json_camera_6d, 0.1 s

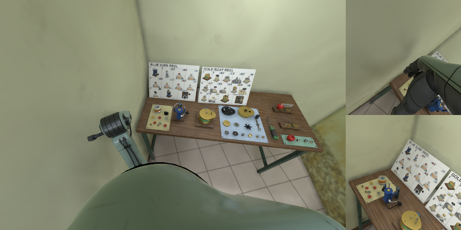R -249 80 685, 0 60 80, -31 -76 57, 115, tips 19 -13 148, 27 125 149, 5 126 150, -16 126 145. Camera 884, 0 -60 -80
{"arm": {"position": [-0.249, 0.080, 0.685], "rotation": [-0.950, 0.250, -0.186, -0.312, -0.763, 0.567], "gripper": 0.115, "thumb": [0.019, -0.013, 0.148], "index": [0.027, 0.125, 0.149], "middle": [0.005, 0.126, 0.150], "ring": [-0.016, 0.126, 0.145]}}

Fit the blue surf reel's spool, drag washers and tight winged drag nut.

{"arm": {"position": [-0.248, 0.078, 0.690], "rotation": [-0.947, 0.264, -0.182, -0.320, -0.764, 0.561], "gripper": 0.115, "thumb": [0.019, -0.010, 0.149], "index": [0.027, 0.121, 0.150], "middle": [0.005, 0.122, 0.150], "ring": [-0.016, 0.122, 0.145]}}
